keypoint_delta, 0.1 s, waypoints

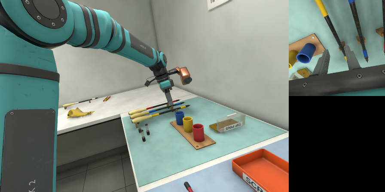R 85 275 747, 14 99 -6, -4 6 100, 36. Base. Camera 1092, -6 28 96, 98 20 0

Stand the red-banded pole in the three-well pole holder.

R428500591432501503412495501 B500500500
